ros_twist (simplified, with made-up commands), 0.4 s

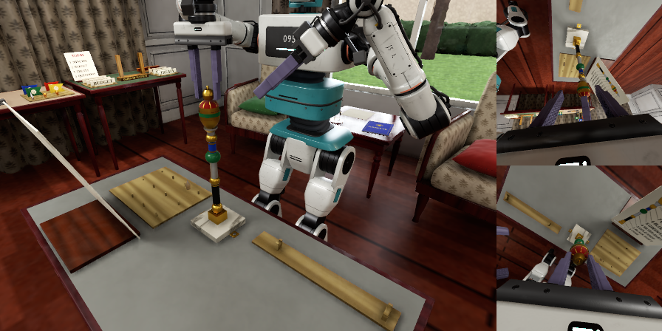R 508 6 425, 0 0 -100, 42 -91 0, 40. L 443 150 451, 25 -68 -69, 94 34 0, 80. Camera 966 573 604, -64 -60 -48, -68 73 -1

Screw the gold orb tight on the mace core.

right_twist: {linear: {x: -0.001, y: 0.000, z: -0.001}, angular: {x: 0.00, y: 0.00, z: 0.56}}
right_gripper: {position: 0.040}
left_twist: {linear: {x: 0.000, y: 0.000, z: 0.000}, angular: {x: 0.00, y: 0.00, z: 0.00}}
left_gripper: {position: 0.080}
